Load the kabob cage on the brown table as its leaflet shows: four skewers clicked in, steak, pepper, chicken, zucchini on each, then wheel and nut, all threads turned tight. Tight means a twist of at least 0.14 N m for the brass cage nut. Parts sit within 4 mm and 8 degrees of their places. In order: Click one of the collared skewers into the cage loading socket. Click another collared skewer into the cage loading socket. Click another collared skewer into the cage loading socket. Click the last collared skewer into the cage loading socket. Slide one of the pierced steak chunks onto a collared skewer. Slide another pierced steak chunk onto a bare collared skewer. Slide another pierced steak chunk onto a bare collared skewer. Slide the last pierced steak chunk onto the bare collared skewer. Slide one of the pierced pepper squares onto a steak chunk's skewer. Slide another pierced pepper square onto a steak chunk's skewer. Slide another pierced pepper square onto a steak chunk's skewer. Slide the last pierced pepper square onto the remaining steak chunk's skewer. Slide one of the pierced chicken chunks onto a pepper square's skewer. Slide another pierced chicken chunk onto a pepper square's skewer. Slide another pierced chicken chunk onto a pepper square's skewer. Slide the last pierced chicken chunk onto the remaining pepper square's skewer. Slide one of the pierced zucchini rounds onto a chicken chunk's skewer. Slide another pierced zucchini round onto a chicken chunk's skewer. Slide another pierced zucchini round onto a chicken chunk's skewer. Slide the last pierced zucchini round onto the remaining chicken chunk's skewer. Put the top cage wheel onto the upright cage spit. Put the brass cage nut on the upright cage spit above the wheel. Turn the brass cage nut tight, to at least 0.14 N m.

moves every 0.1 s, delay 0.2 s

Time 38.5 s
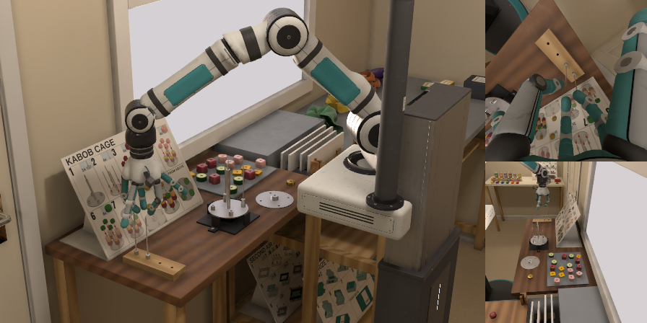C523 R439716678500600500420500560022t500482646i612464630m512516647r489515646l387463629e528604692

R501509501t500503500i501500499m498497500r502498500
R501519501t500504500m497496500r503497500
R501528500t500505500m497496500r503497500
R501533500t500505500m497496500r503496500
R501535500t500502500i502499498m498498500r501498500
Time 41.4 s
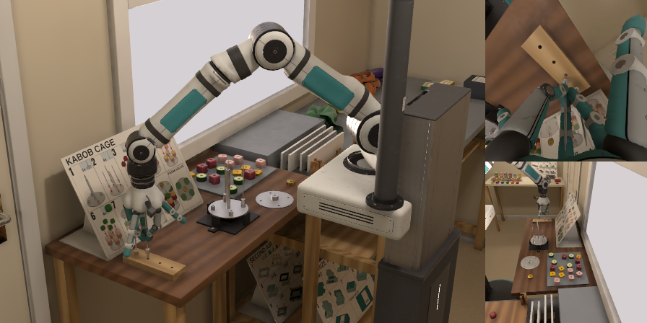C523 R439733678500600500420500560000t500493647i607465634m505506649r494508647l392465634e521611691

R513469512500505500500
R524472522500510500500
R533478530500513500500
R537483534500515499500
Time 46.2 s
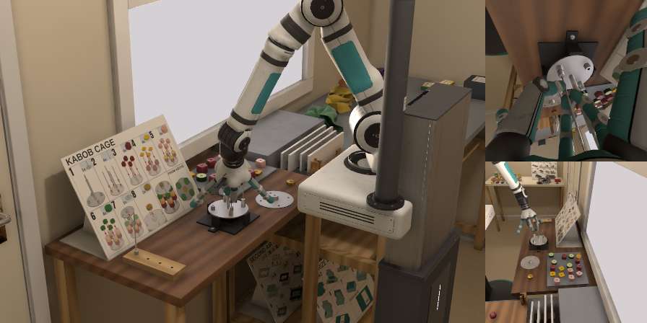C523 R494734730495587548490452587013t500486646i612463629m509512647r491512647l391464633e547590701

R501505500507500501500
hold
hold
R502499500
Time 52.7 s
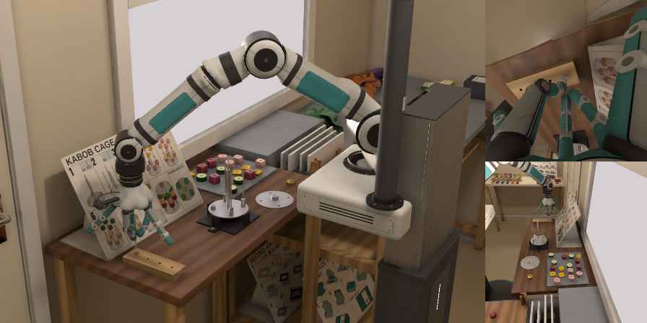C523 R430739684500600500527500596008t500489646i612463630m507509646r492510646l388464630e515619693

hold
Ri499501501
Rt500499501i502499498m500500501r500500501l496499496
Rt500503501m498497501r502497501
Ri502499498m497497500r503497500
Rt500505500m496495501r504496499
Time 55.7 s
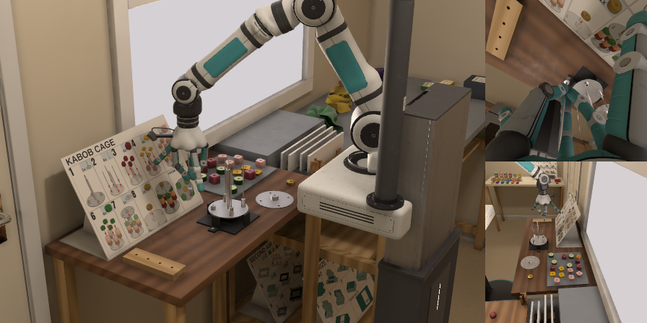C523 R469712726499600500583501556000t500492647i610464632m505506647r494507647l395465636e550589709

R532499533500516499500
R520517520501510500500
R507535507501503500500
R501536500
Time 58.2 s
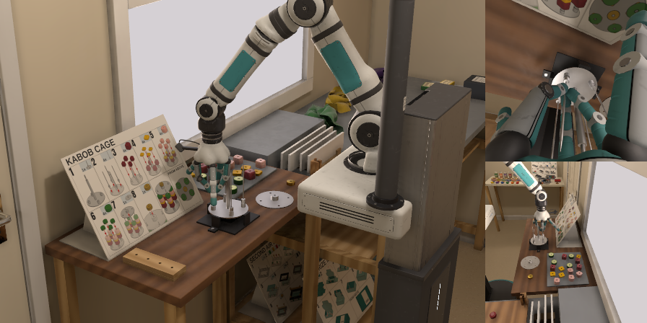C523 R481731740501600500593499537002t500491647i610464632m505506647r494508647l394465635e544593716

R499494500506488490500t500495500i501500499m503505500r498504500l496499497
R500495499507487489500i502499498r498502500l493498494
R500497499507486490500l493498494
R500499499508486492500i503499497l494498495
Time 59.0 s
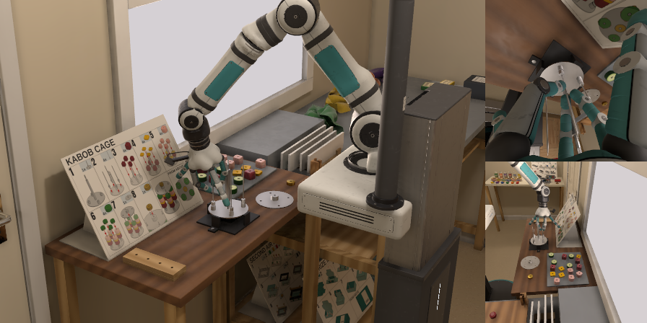C523 R480730740521594525569467565013t500486647i611464631m509512647r491511647l387463629e536597711

R502507499508485496500
R502507499507485495500
R502507498507485494500i502500498
R502506499507486493500
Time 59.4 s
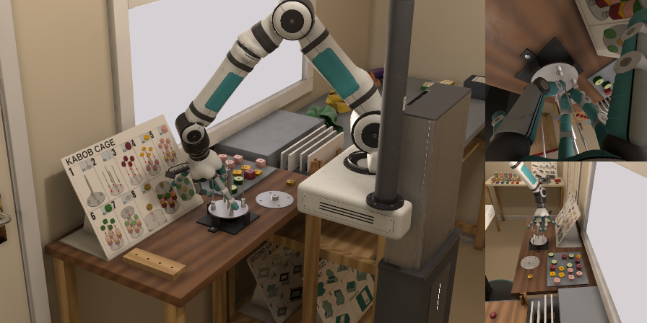C523 R480733739520589540550455574013t500486647i612463630m509512647r491511647l388463630e533600707

R501506499507488494500
R501505499505491496500
R502502499503494497500i503499497
R502500500502497498500
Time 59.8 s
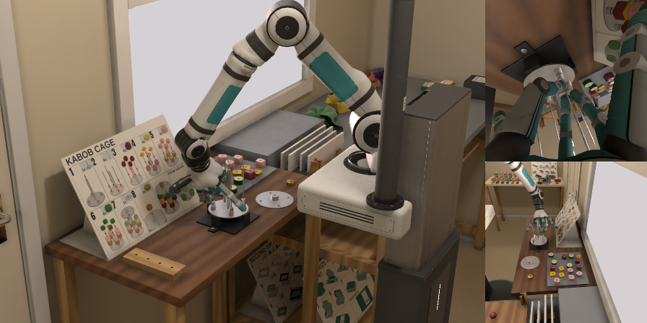C523 R480736739519583553530444577013t500486647i611464631m509512647r491511647l388463630e529603703

hold
hold
R501503500t500504500i501499499m497497500r503496500
R501507500t500506500m496496500r504495500
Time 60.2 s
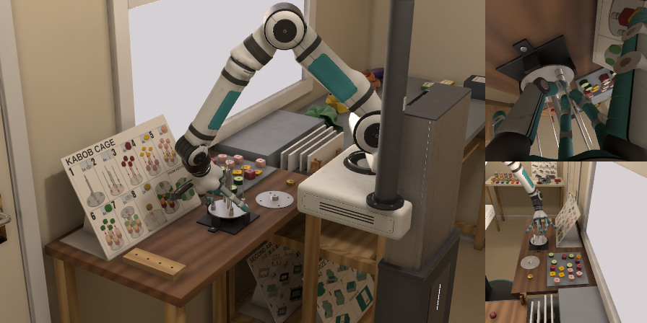C523 R480736739519581556525441577013t500486647i612464630m509512647r491511647l388463630e528603703

R501508501m496495499r504495499
R502507501t500504499i501500499m496494500r505494501
R503508501t500501499m498497498r504496497
R503510501t500502498i498501502m495494494r507492493l502501502
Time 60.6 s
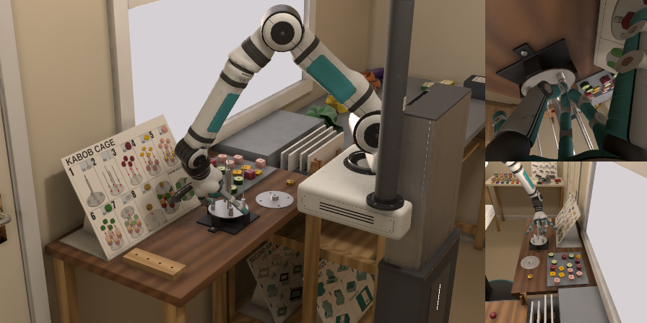C523 R480739739519581556526441577004t500493646i612463630m507509648r493509649l388463630e526605703

R503511502t500502498i494502505m495494494r506493492l506502506
R503511502t500499501i492503506r506493494l507502506
R503510502i493502505m495495496r505494495l508502506
Ri498501501l504501503
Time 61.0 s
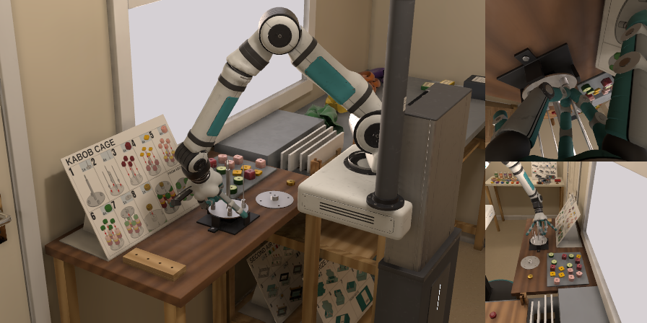C523 R480742738519581556526441576000t500499641i607465635m508509647r493509648l391465633e525606702

hold
hold
R504503504t500498501i503499498m498497498r503496498l498500499
R504499504t500499500i501500499m500499500r500499500l499500500
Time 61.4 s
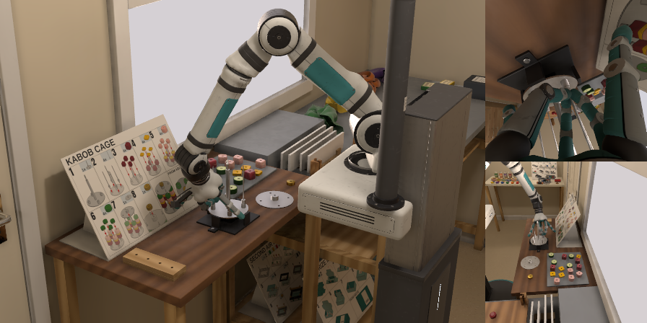C523 R480742738519580557526440576001t500500641i598468641m508510647r493511648l400467640e524607702

R504496503m500501500r500501500
R503492502m500501500
R503490501t500500499m500502500r499502500
R502489500t500500499m500502500r499502500
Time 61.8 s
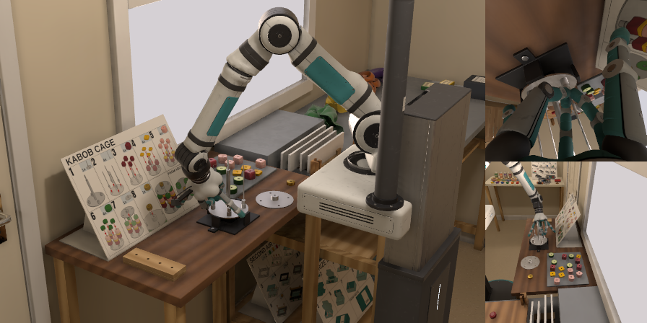C523 R480740739519581556526441577004t500498642i595470643m509510647r492511648l400468640e526605703

R502489500t500494501i505498497m502505500r497505500l498499498
R501488500t500488503i509497494m503507498r496505499l494498495
R501480500t500487504i513495490r497503499l495498496
R501471500t500490504i509497493m501502500l488496491
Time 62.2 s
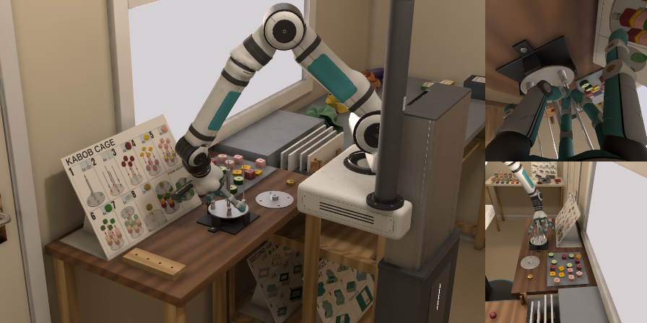C523 R480736739519581556526441577013t500492642i598469642m511515647r490515648l401468641e529603703

R501462501t500494503i510497492m500499501l491497493
R501458501i509497492
R502456500r501500500l496499497
R503457503499500500500i504499497l496499496
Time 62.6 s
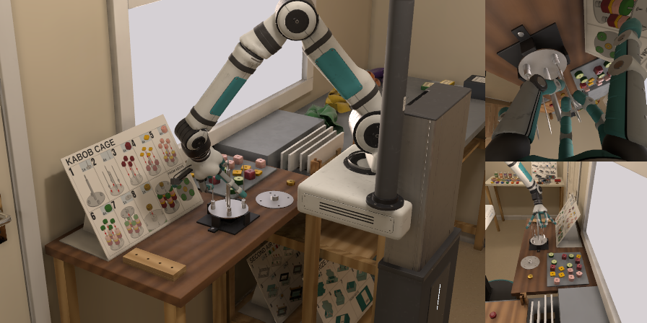C523 R480721739519581556526441577023t500482646i608465634m512516647r488516647l393465634e538595703

R509462516496500501500t500499500i504499496
R515470531492501503500l496499496
R518480543489501504500l494498494
R517488550487501505500
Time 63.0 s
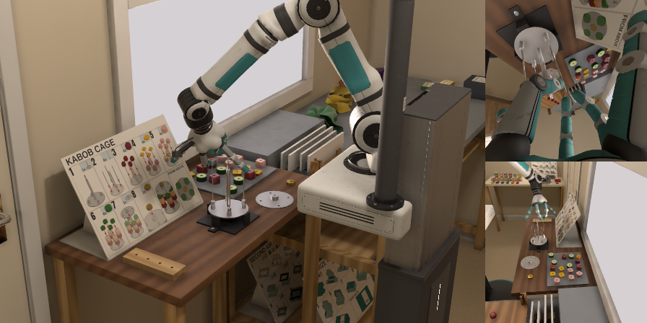C523 R483705746517585550527447580023t500481646i611464630m512516647r489516647l392465634e552588705

R513496553487500505500l496499496
R509501553486500505500l496499496
R503507553486501505500
R498512553487501505500l496499496
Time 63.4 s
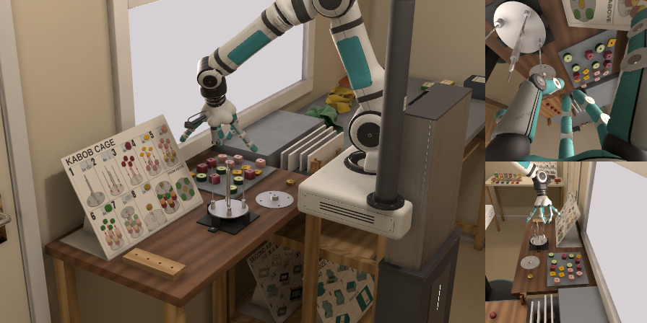C523 R488703767511594531531467589023t500481646i613464629m512516647r489516647l391465632e559586714

R494519550488500505500
R491524546488500505500
R489530540490500504500
R489536534492500503500
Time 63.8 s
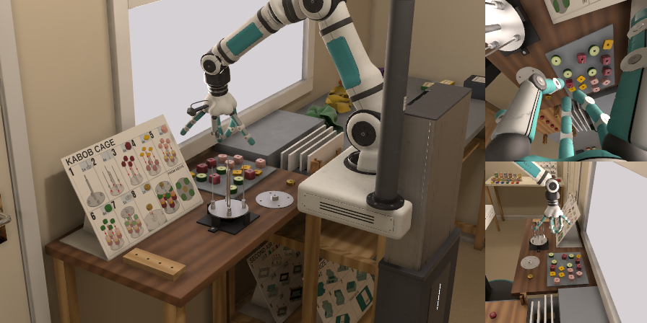C523 R485711789504599511533488593023t500481646i613464629m512516647r489516647l390465632e551593730

R490542525494500503500
R493543516496500502500
R496536508498500501500
R499525503
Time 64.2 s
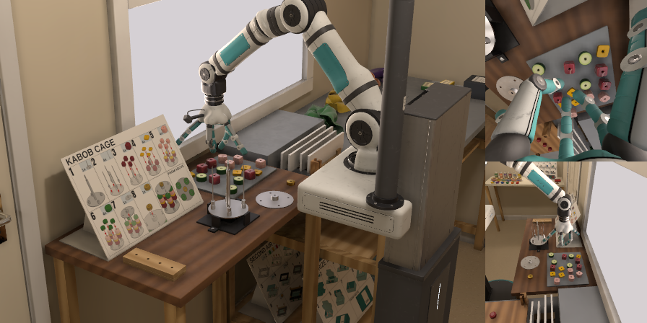C523 R480729800501600501534499594023t500481646i613464629m512516647r489516647l390465632e541606744

R501512500500500501500
hold
hold
hold
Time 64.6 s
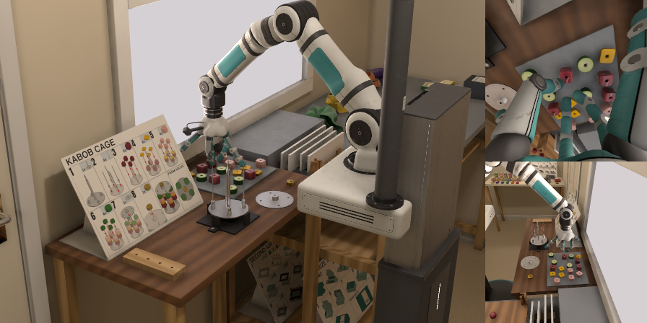C523 R480736801500600500534500594023t500481646i613464629m512516647r489516647l390465632e539610747

hold
hold
R501499499
R500500499
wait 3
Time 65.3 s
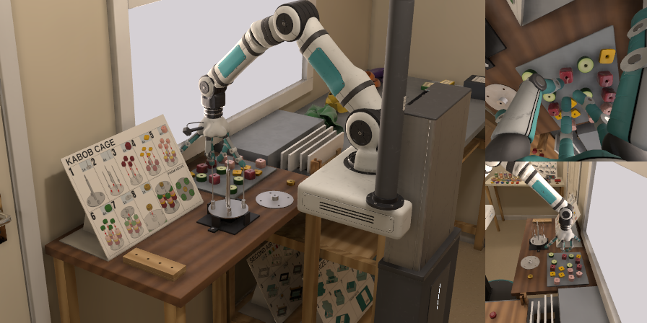C523 R480736801500600500534500594023t500481646i613464629m512516647r489516647l390465632e539610747

R502504500t500496500m502503500r498502500
R502509500t500493500m504505500r496505500
R501511500t500490500m506508500r494508500
R500510500r495507500
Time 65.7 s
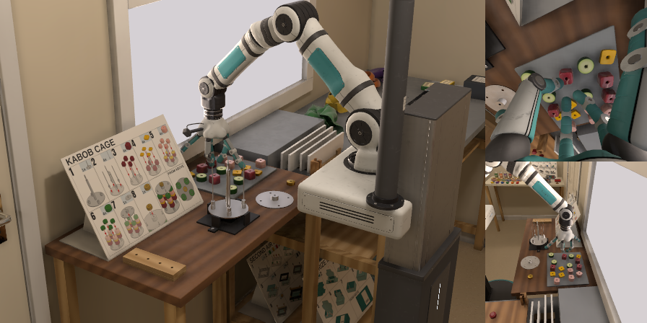C523 R480738801500600500534500594028t500477646i613464629m513518647r488517647l390465632e538611747

R501511500
R502512500
R501512500
R501512500
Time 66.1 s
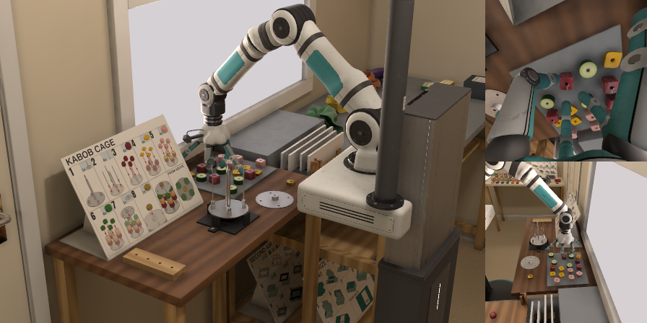C523 R480743801500600500534500594043t500470646i613464629m518524647r483524647l390465632e536614749

R501510499
R501508500
R501506500
R502506500
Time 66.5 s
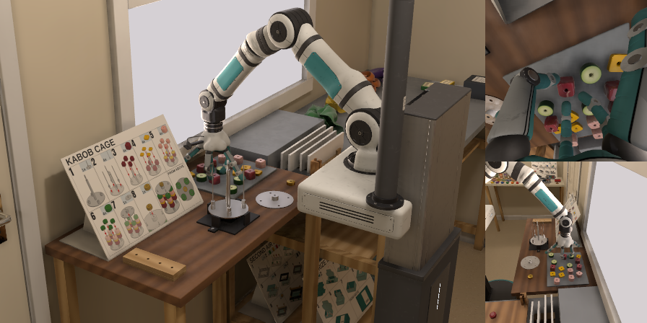C523 R480748801500600500534500594044t500470646i613464629m518524647r483524647l390465632e535617750

hold
R501501500
hold
hold
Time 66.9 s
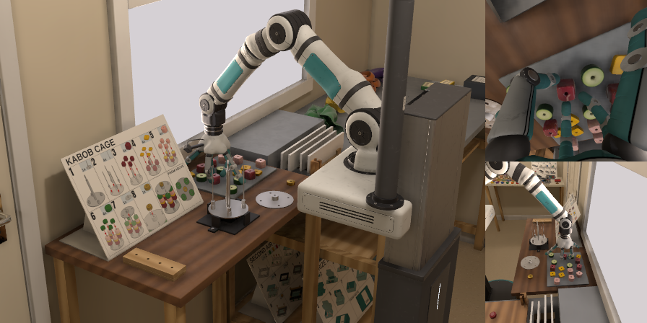C523 R480750801500600500534500594044t500470646i613464629m518524647r483524647l390465632e535618751

Rt500501500m498498500r501498500
Rt500505500m497496500r503495500
Rm497496500
Rt500505500m497495500r503495500
Rt500505500m496495500r503495500
Rt500505500m496495500r503495500
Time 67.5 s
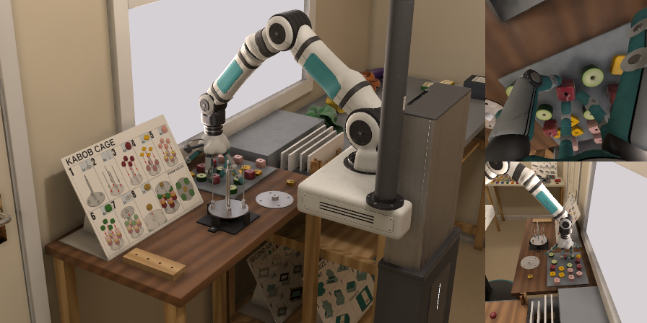C523 R480750801500600500534500594034t500475646i613464629m515520647r486520647l390465632e534618751

Rt500501500m499499499r504495499
R501499499t500503498i499500501m498497498r503497498l498499498
R501497499i496501503r502498498l500499499
R501485500i495501504l501500500
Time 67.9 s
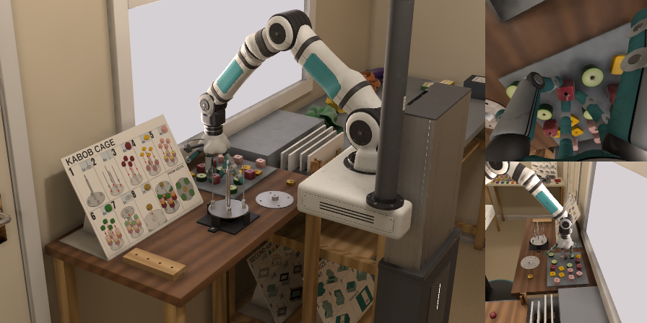C523 R480750801500600500534500594029t500477647i613464629m514518647r487517648l390465632e535618751

R501471500i495501504
R501461500
R502456498i497501503l497499498
R505453493
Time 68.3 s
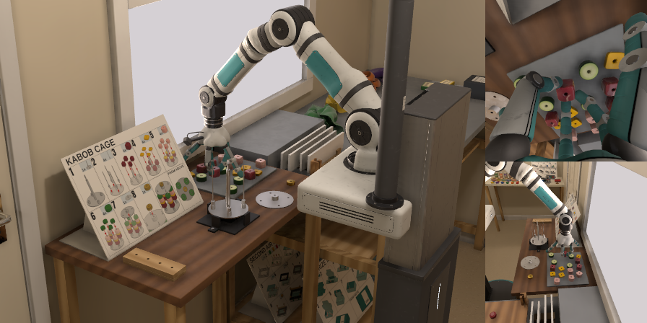C523 R480739801500600500534500594029t500477646i607465633m514518647r487517647l395466636e538612747

R509452487i497501503
R515455478500499500500
R519461469
R520468462i501500499l501500500
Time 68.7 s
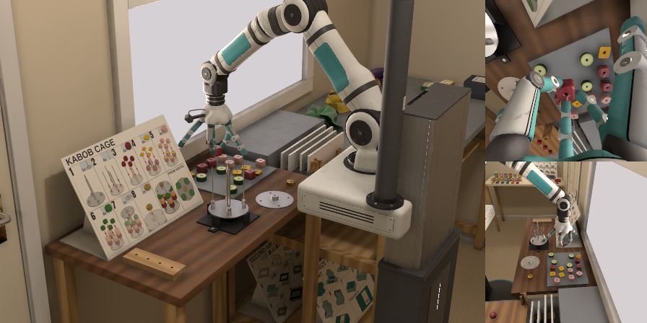C523 R483719796500600500533500594029t500477646i605466636m514518647r487517647l392465634e547600738

R520474457
R518479453499499499500l502501502
R515483451i499500500l503501502
R511487449499499500500
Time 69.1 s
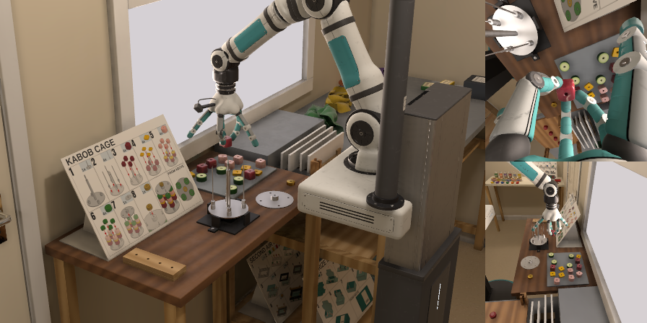C523 R491707777500600501532500595029t500477646i605466636m514518647r487517647l393465634e559588724

R508490447499499500500i499501501l501500501
R504493447l501500500
R499495447499499500500
R495497448m497498499l501500500
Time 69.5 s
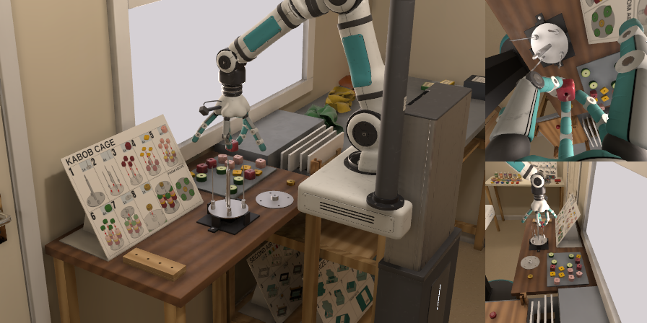C523 R495703754500600501531500595029t500477646i604466636m514518647r487517647l395466636e568583712

R493498452499499500500
R493499463
R495499475
R498500488
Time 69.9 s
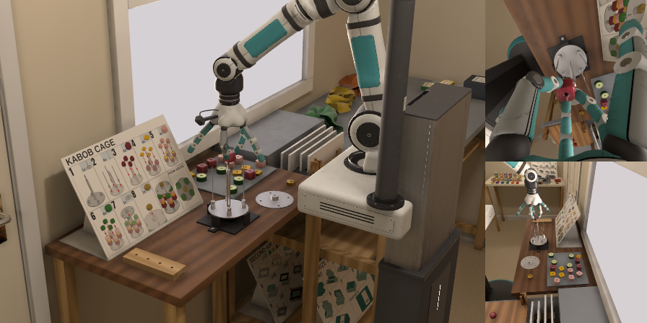C523 R492702734500600501530500595029t500477646i604467637m513518647r487517647l397466636e572582707

R500500497
hold
hold
hold
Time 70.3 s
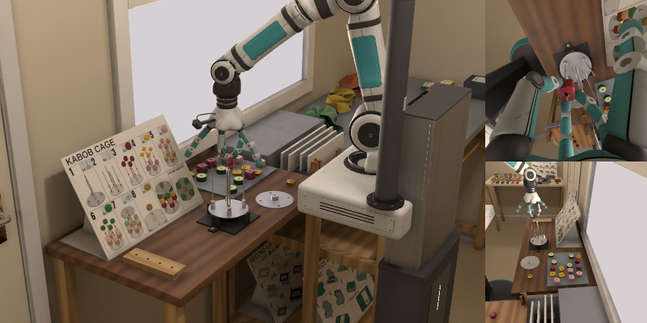C523 R491702731500600500530500595029t500477646i604467637m513518647r487517647l397466636e572582706

hold
R501499501
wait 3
R503502501500496500500
R505505501500492500500
R506508501500491500500
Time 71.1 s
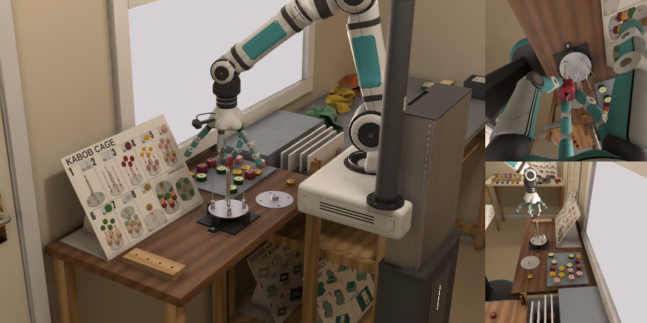C523 R491702731500600500529500596029t500477646i604467637m513518647r487517647l397466636e571582706

R505509501500493500500
R503510500500496500500
R502512500
R501516501
